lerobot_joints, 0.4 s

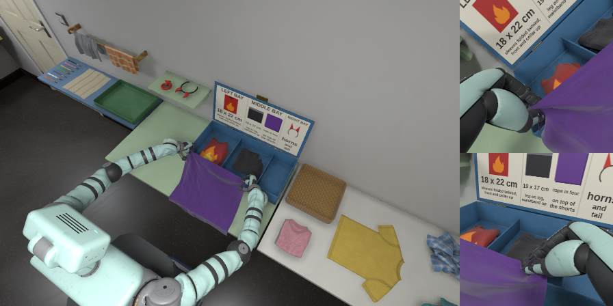R joints 57 35 -57 43 125 -32 5, 662 -175 202, 6 67 -74, 100 0 7, 0, tips 12 38 105, 19 41 105, 3 38 105. L joints 57 28 -47 55 54 -59 55, 663 165 202, 7 -8 -99, -100 0 -7, 0, tips 8 -41 102, 18 -42 104, 2 -45 105. Torso joints 402. Base. Camera 87 -422 1385, 48 28 -83, 51 -86 1
{"right_j1.pos": 56.6, "right_j2.pos": 35.0, "right_j3.pos": -57.5, "right_j4.pos": 43.1, "right_j5.pos": 125.0, "right_j6.pos": -32.2, "right_j7.pos": 4.5, "right_grip.pos": 0, "right_thumb_x.pos": 11.9, "right_thumb_y.pos": 38.3, "right_thumb_z.pos": 104.8, "right_index_x.pos": 18.5, "right_index_y.pos": 40.6, "right_index_z.pos": 105.0, "right_middle_x.pos": 3.1, "right_middle_y.pos": 37.6, "right_middle_z.pos": 105.0, "left_j1.pos": 57.5, "left_j2.pos": 27.7, "left_j3.pos": -47.2, "left_j4.pos": 55.1, "left_j5.pos": 53.5, "left_j6.pos": -58.8, "left_j7.pos": 54.8, "left_grip.pos": 0, "left_thumb_x.pos": 8.4, "left_thumb_y.pos": -40.6, "left_thumb_z.pos": 101.6, "left_index_x.pos": 17.7, "left_index_y.pos": -41.6, "left_index_z.pos": 104.3, "left_middle_x.pos": 1.5, "left_middle_y.pos": -44.9, "left_middle_z.pos": 104.9, "t1.pos": 401.7, "forward.pos": 0.0, "left.pos": 0.0, "turn_left.pos": 0.0}

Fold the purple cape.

{"right_j1.pos": 58.4, "right_j2.pos": 38.0, "right_j3.pos": -59.7, "right_j4.pos": 47.3, "right_j5.pos": 123.1, "right_j6.pos": -31.9, "right_j7.pos": 10.2, "right_grip.pos": 0, "right_thumb_x.pos": 17.2, "right_thumb_y.pos": 71.5, "right_thumb_z.pos": 86.0, "right_index_x.pos": 14.5, "right_index_y.pos": 18.4, "right_index_z.pos": 92.3, "right_middle_x.pos": 4.3, "right_middle_y.pos": 27.4, "right_middle_z.pos": 98.5, "left_j1.pos": 58.6, "left_j2.pos": 29.0, "left_j3.pos": -46.1, "left_j4.pos": 57.8, "left_j5.pos": 55.4, "left_j6.pos": -62.7, "left_j7.pos": 55.8, "left_grip.pos": 0, "left_thumb_x.pos": 16.7, "left_thumb_y.pos": -63.6, "left_thumb_z.pos": 88.3, "left_index_x.pos": 15.8, "left_index_y.pos": -24.2, "left_index_z.pos": 94.9, "left_middle_x.pos": 3.8, "left_middle_y.pos": -35.3, "left_middle_z.pos": 99.5, "t1.pos": 401.7, "forward.pos": 0.1, "left.pos": 0.0, "turn_left.pos": 0.0}
